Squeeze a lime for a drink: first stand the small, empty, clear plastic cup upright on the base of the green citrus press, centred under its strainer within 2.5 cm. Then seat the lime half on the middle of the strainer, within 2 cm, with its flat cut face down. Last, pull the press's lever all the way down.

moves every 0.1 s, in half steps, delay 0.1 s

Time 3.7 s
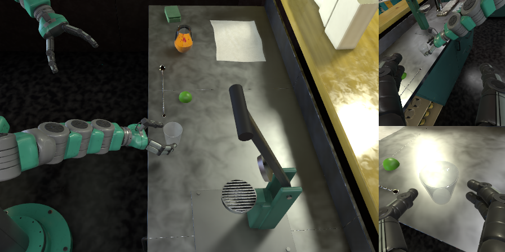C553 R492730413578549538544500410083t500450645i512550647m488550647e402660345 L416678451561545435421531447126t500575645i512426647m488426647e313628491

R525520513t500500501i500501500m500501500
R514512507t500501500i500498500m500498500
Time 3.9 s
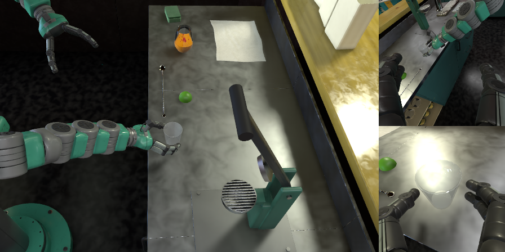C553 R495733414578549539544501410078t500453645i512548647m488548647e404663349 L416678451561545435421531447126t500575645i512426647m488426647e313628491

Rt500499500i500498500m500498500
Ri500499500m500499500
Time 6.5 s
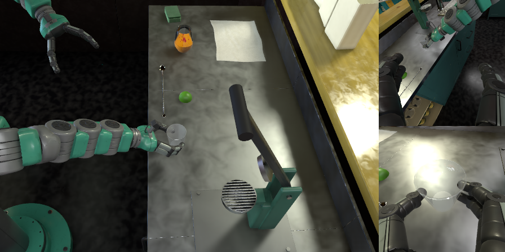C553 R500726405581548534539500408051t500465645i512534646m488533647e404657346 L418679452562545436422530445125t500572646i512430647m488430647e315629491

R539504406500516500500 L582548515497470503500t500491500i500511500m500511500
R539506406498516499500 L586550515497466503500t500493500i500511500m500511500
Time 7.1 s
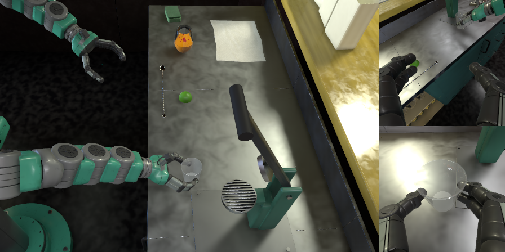C553 R513727373586548518521500402051t500465645i512534646m488533647e408659333 L445695457578545457443524421089t500557646i512450647m488450647e333637493

R545502418500514500500 L588548515499462504500t500498500i500501500m500501500
R547502430500512500500 L590550516497462503500t500496500i500507500m500507500
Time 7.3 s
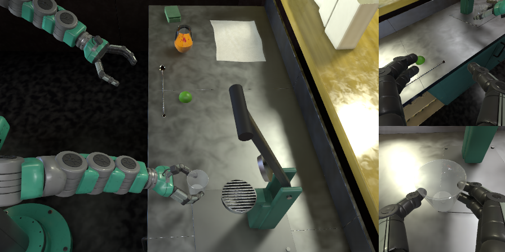C553 R518728364586549514515500401051t500465645i512534646m488533647e410660330 L455701459583546467453522414083t500553646i512452647m488452647e342640493

R547506441500508500500 L591552514497462503500t500501500i500501500m500501500
R553508449498506499500 L589552513497462503500t500497500
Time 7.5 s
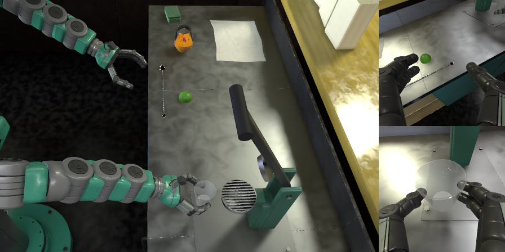C553 R523728356587549510511500401051t500465645i512534646m488533647e413660329 L465706461585547477465520409081t500551646i512454647m488454647e351644491

R559504456 L589550513497462503500t500488499i500507499m500507499
R554508469 L588550515499462504500t500498500i500499500m500499500
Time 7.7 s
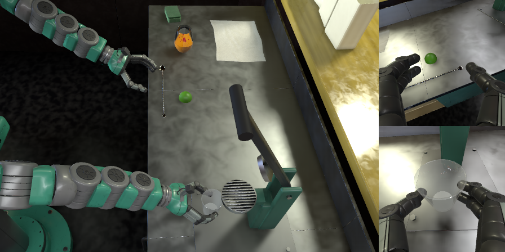C553 R527729351587549508509500400051t500465645i512534646m488533647e416662330 L472710463587548485474518405078t500551646i512455647m488455647e361648489

R548506473 L584548514499464504500t500496500i500503500m500503500
R536502483 L575544510497468503500t500503500i500496500m500496500
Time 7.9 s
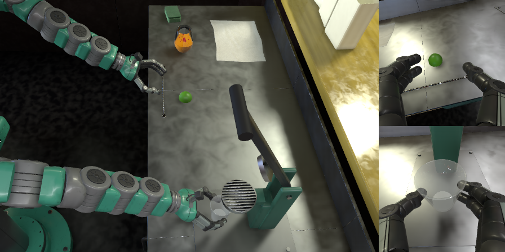C553 R535731346587549507508500400051t500465645i512534646m488533647e421664331 L485717465587549498489516402068t500544646i512458646m488458646e372651484

R523508489 L565538513499472502500e578520445
R515510495 L553528507500478500500e563514451
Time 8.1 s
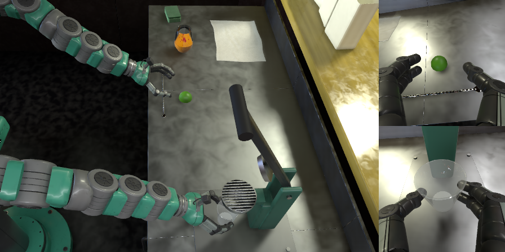C553 R539731344587549507508500400051t500465645i512534646m488533647e424665332 L493723467586551507500514401071t500545646i512457647m488457647e382654479

R510510497 L540520506500484500500
L520510503500490500500t500501500
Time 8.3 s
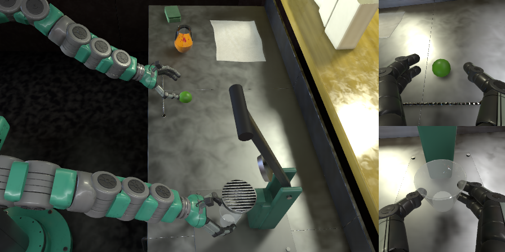C553 R541732343587549507508500400051t500465645i512534646m488533647e426667332 L499726468585552513507513401074t500546646i512455646m488455646e389655473

R501500498
L502498501
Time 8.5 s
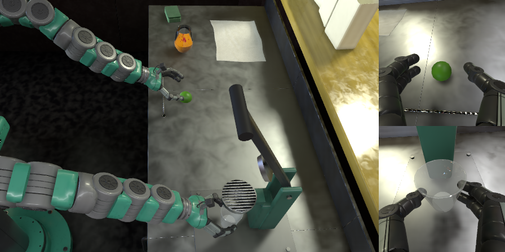C553 R541733343587549507508500400051t500465645i512534646m488533647e426668332 L502727468584552516510513401075t500547646i512455646m488455646e392656471

hold
hold
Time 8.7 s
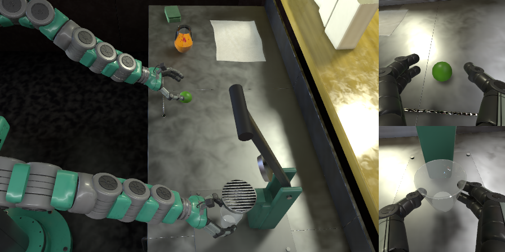C553 R541733343587549507508500400051t500465645i512534646m488533647e426668331 L502727469584552516511513401075t500547646i512455646m488455646e392656470

hold
Rt500505499i500496499m500497499 L510520502t500499500i500501500m500501500
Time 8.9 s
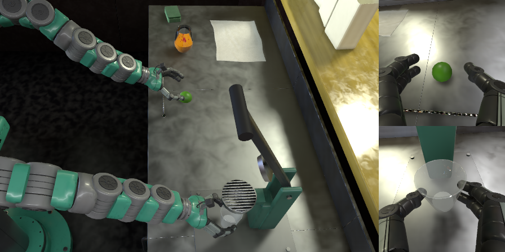C553 R541733343587548507508500400051t500465645i512534646m488533647e426668331 L502727469584552517511513402075t500547646i512455646m488455646e392656470

Rt500499500i500499500m500499500 L519540505t500498500i500502500m500502500
Ri500501500m500501500 L521544508t500497500i500503500m500503500e524538498
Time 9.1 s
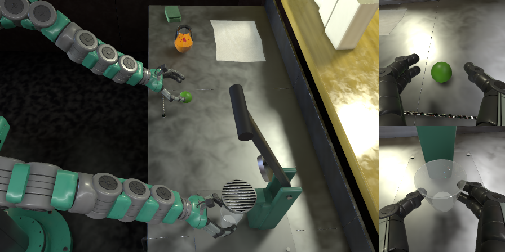C553 R541733343587548507508500400052t500465645i512534646m488533646e426668331 L503730469584552516511513401075t500547646i512455646m488455646e393657470

Rt500498500i500502500m500502500 L516538504t500499500i500502500m500502500e522526493
Rt500498500i500503500m500503500 L510530502t500498500i500502500m500502500e517520495
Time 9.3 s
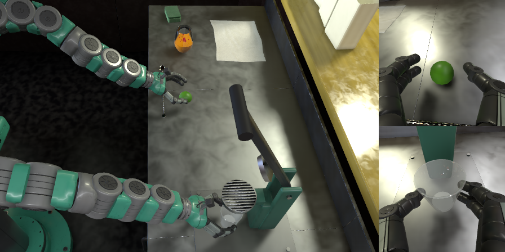C553 R541733343587548507508500400054t500463646i512535646m488533647e426668331 L506735470584552516511513402072t500545646i512456646m488456646e396662470

Rt500497500i500503500m500503500 L506520500t500495500i500505500m500505500
Rt500492500i500508500m500509500 L504516500t500499500i500501500m500501500
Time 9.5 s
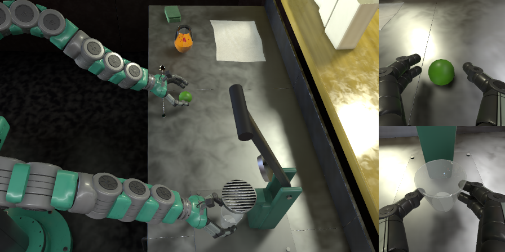C553 R541733343587548507508500400056t500462646i512536646m488535647e426668331 L507738470584552516511513402070t500545646i512457646m488457646e398664470

R496500499t500490500i500511500m500512500 L504516501t500496500i500504500m500504500
R474494497 L502512501t500498500i500502500m500502500
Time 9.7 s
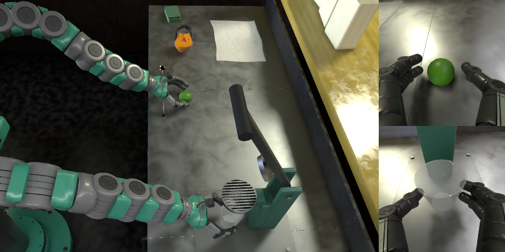C553 R541733343587548507508500400064t500458646i512540647m488539647e426668331 L507739470584552516511513402066t500542646i512459646m488459646e399665470

R446490495t500495500 Lt500492500i500508500m500508500
R429480495498500499500m500503500 L500502500t500488500i500512500m500512500
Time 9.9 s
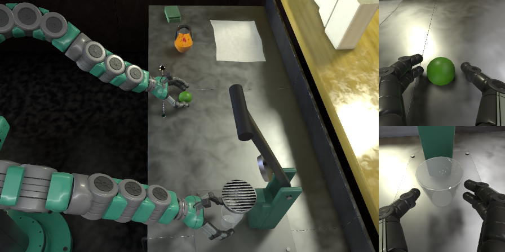C553 R537732342587548507509499400076t500453646i512546647m488546647e424667330 L507740470584552516511513401063t500541646i512461646m488461646e399667470

R421474494494498498500t500501500i500499500m500501500e441458446 Lt500488500i500512500m500512500
R434446495487492495500t500501500i500499500m500499500e450440452 Lt500488500i500512500m500512500
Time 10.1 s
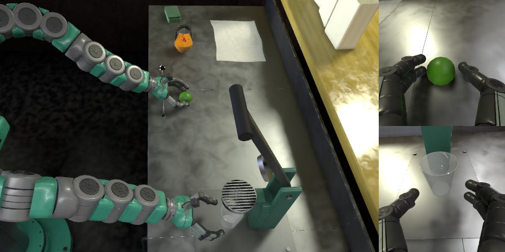C553 R529730342588548507509498400078t500452646i512547646m488547647e417665325 L507740470584552516511513401050t500534646i512468647m488467647e399667470

R454420492477488494500 L500500500t500498499i500501500m500502500
R475410487471486492500t500503500i500498500m500498500 Lt500496498i500500499m500504499
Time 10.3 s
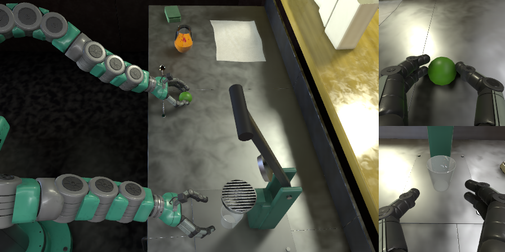C553 R522723341589545507512492401077t500453646i512546646m488547647e411660319 L507740470584552517511513402042t500531646i512474647m488469647e399667470

R488406487470486489500t500499500i500499500m500499500 Lt500494497i500500499m500506498
R493412489470486489500t500501500i500498500m500499500 L500502500t500493498i500502499
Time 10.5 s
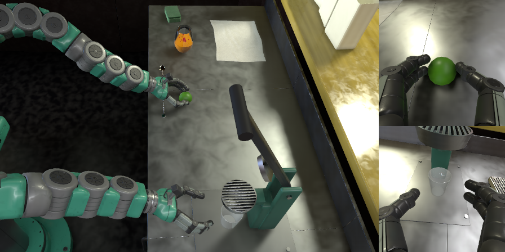C553 R520712340591542506516480403075t500454646i512546646m488546647e407652318 L507740470584552517511513402043t500531645i512473646m488469647e399667470

R493412491470486489500t500504500i500496500m500496500
R493410489469486486500t500502500i500498500m500498500 Lm500508498
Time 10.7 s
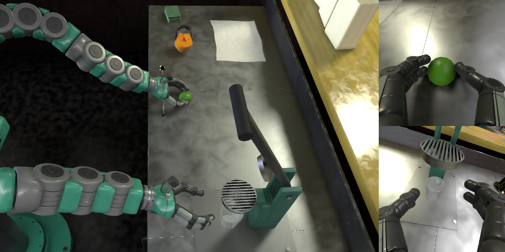C553 R520705339592539506519471406075t500453646i512545646m488546647e404645318 L507740470584552517511513402042t500530645i512474646m488469647e399667469

R495412490469484486500t500502500i500498500m500498500 L500500500t500493499i500503500m500510499
R497414490471484487500 L500486500
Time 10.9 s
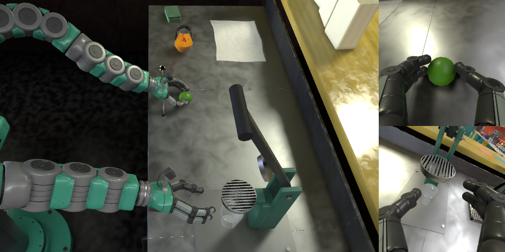C553 R519692338594534507523456413071t500456646i512543646m488544647e401640318 L507740470584552517511514402041t500530645i512474646m488469646e399667470

R495414490471486487500t500503500i500498500m500498500 L500466500t500493499i500503500
R495414490471486487500t500501500i500499500m500499500 L500454500t500492499i500502500m500511498
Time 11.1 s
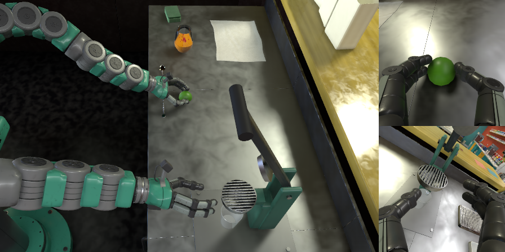C553 R518683337595531509525446420070t500456646i512543646m488543647e398635317 L507738470584552517511513402040t500529645i512476646m488469647e399666469

R494414493471486487500t500502500i500498500m500498500 L500454500
R495416492471486487500i500499500m500499500 L500470500
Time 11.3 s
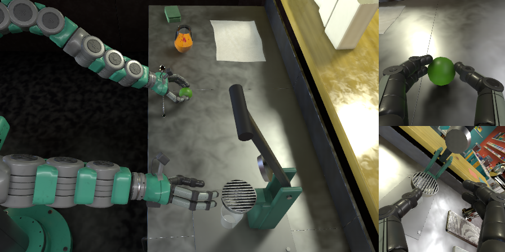C553 R518673336596527510526436428068t500457646i512542646m488543647e395631316 L507733470584552517512513402039t500529645i512477646m488469647e399661468

R495416490469486486500t500502500i500498500m500498500 Li500501500
R495416490469486486500t500501500i500499500m500499500 Lt500495499m500510498
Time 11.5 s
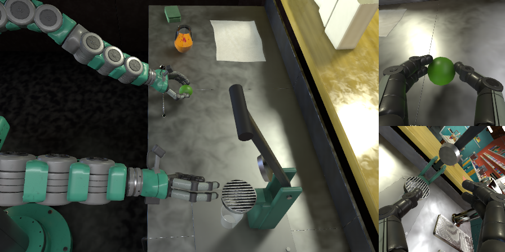C553 R517664335596524512526426438067t500458646i512541646m488542647e392627315 L507730470584552517511513402039t500529645i512477646m488469647e398657468

R495416492471486487500t500502500i500498500m500498500
R495414492471486487500t500501500i500499500m500499500 L501498498i500499500
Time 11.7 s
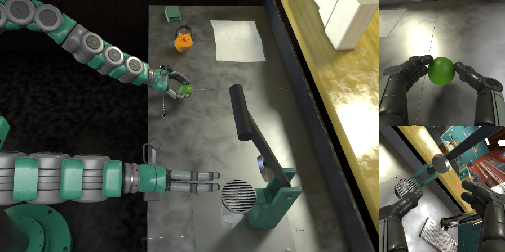C553 R517654334597521515525418448066t500459646i512541646m488541647e390625313 L507730470584552517511513402039t500529645i512477646m488469647e398657468

R495412490469484486500t500502500i500499500m500499500
R495410492469484486500t500505500i500496500m500496500 Lt500497499i500498500m500508498
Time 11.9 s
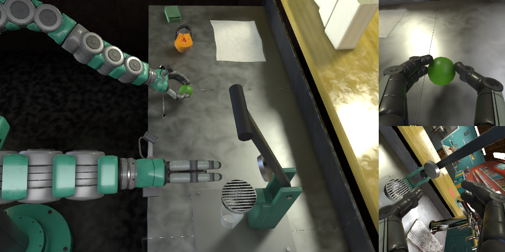C553 R516647333597519517524413456064t500459646i512540646m488541647e388622311 L507730470584552517511513402039t500529646i512477646m488469647e398657468

R493408489471486485500t500503500i500497500m500497500
R495410492471486485500t500503500
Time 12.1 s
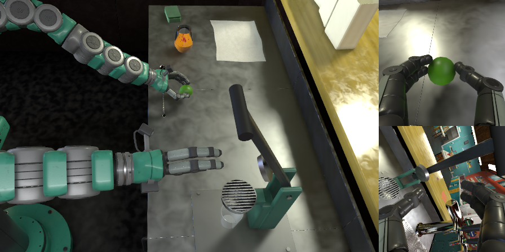C553 R516635332596516521522407472060t500462646i512539647m488539647e386621308 L507730470584552517511513402040t500530646i512476646m488469647e398657467

R495412492471486487500t500501500 Lt500494499
R495418490473488488500t500502500i500499500m500499500 Lt500493499i500501500m500508499
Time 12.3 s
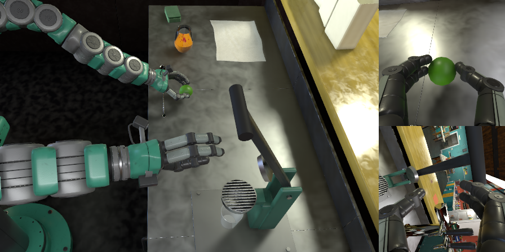C553 R515625331596513525518403483058t500463646i512537647m488538647e386620306 L507730470584552517511513402041t500531646i512476646m488470647e398657468

R497426490477490487500t500501500 Lt500492499i500502500m500509499
R498438495483492489500t500503500i500498500m500498500 Lt500491498m500510498
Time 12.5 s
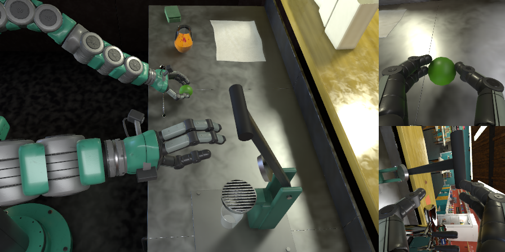C553 R514616330595512528514401494057t500464646i512537647m488538647e386620306 L507730470584552517511513402040t500530646i512476646m488469647e398657468

R497452497486494493500t500499500m500498500 Li500503500m500511498
R496470499t500499500 Lt500494499i500501500m500510498
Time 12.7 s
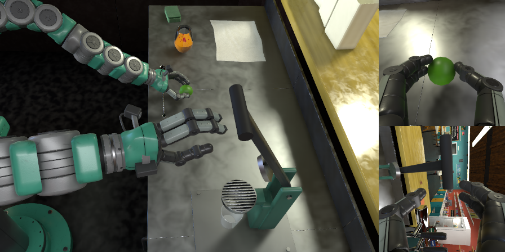C553 R514610329595511531511401501055t500465646i512536647m488537647e387619307 L507730470584552517511513402039t500529646i512477646m488469647e398657468

R499486497497500497500 Lt500497499i500498500m500508498
Lt500496499i500498500m500509498
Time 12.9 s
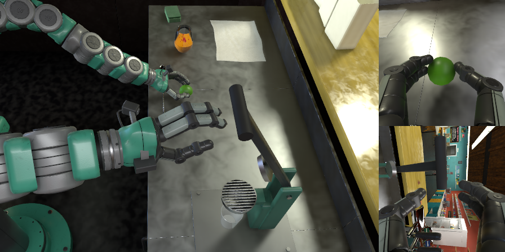C553 R514607329594511531510401503055t500464646i512536647m488536647e387619308 L507730470584552517511513402039t500529646i512478646m488469647e398657468

Lt500496499
Lt500495499
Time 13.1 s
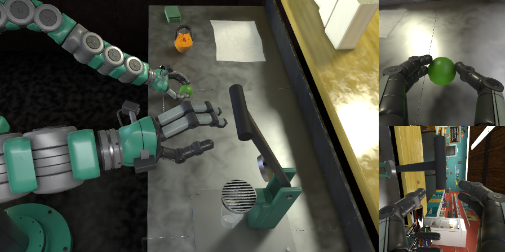C553 R514607329594510531510401504056t500463646i512536647m488536647e388619308 L507730470584552517511513402040t500530646i512476646m488470647e398657468

L503492480500502500500t500493499i500501500
L507478451500508500500m500509498
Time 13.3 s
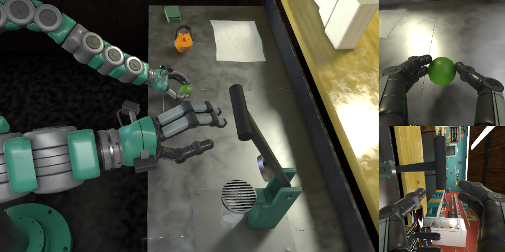C553 R514607329594510531510401504056t500463646i512536647m488536647e387619308 L507730470584552516511513402040t500530646i512476646m488469647e398657468

L512468428500512500500t500492498i500502499m500510498
L515462414500516500500t500491498i500503499m500511498
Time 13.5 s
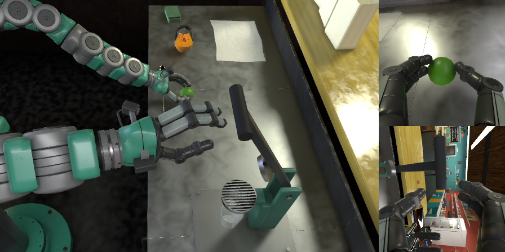C553 R514607329594510531510401503056t500463646i512536647m488536647e387619308 L508727463585552513507513401040t500530646i512477646m488469647e399655465

L516458404500518500500t500493498i500501500m500509498
L517456402500518500500m500510498
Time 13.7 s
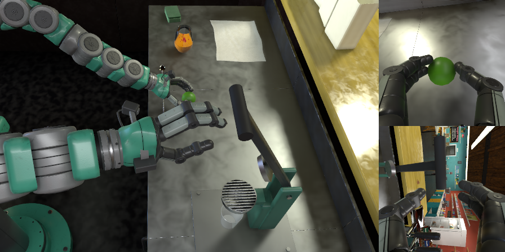C553 R514607329594510531510401503056t500463646i512536647m488536647e387619308 L510723453585552508501514401039t500530646i512478645m488469647e400651459

L517456402500518500500t500496499i500498500m500508498
L516456404500518500500i500498501
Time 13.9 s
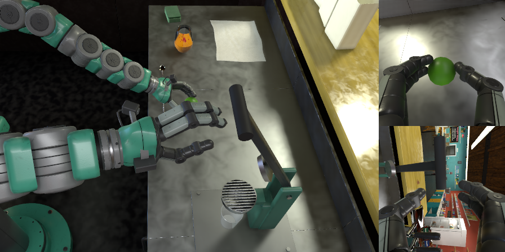C553 R514607329594510531510401503056t500463646i512536647m488536647e387619308 L512718441585552502495514401039t500530645i512478646m488469647e401647452

L516456404498518499500t500495499i500499500
L517454402498518499500t500494499m500509498
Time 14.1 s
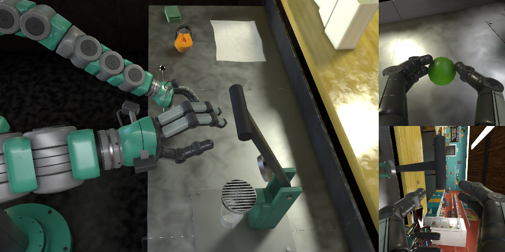C553 R514607329594510531510401503056t500463646i512536647m488536647e387619308 L514713430585552497488514402040t500530645i512476646m488470647e403642444

L518452404499518497500t500493499i500502500
L518454404501518498500t500492498m500510498
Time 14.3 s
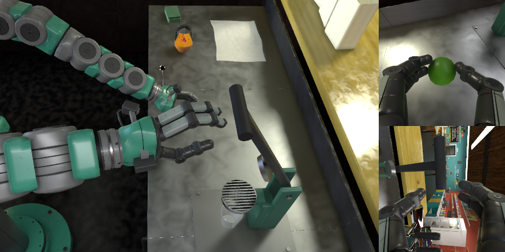C553 R514607329594510531510401503056t500463646i512536647m488536647e387619308 L516708419585552491482513403040t500530646i512477646m488470647e404639436

L517454406500518500500t500491498i500502499m500511498
L519454402498518499500
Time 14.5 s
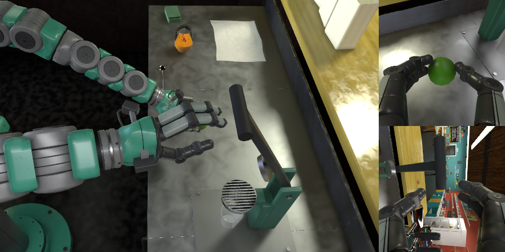C553 R514607329594510531510401503056t500463646i512536647m488536647e387619308 L518704409584552486476514404039t500530646i512478646m488470647e404637427

L520452405499518497500
L520454405499518497500i500501500
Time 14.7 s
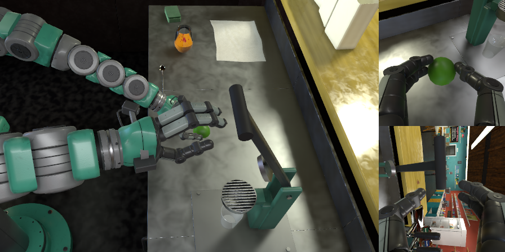C553 R514607329594510531510401503056t500463646i512536647m488536647e387619308 L520699397583552481470514406038t500529645i512478645m488469647e405635418

L521452403498520499500
L521454403498520499500
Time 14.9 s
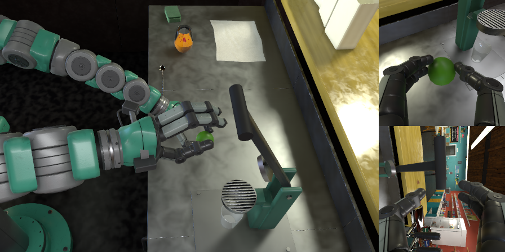C553 R514607329594510531510401503056t500463646i512536647m488536647e387619308 L521694387582552475464514408038t500529645i512478645m488469647e405636412

L526454405499518497500
L530462407499516497500
